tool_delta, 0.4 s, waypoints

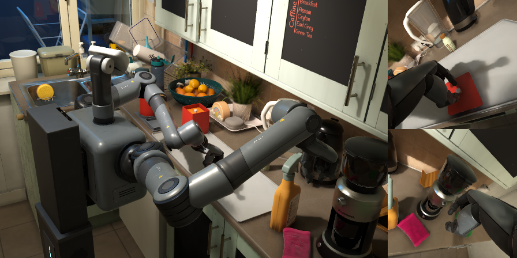R 353 611 937, 0 100 0, 100 0 4, 8, tips 17 29 123, 25 63 125, 6 44 75, -13 41 66. L 105 870 1362, 0 100 -1, -77 -1 -64, 8, tips 17 -29 123, 25 -63 125, 6 -44 75, -13 -40 66. Base. Camera 1826, 2 45 89, 100 -4 0

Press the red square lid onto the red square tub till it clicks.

R500500500500500500499t500500500i500500500m500501500r500500499 L499500501500500500500t500500500i500500500m500500500r500500500 B500500500
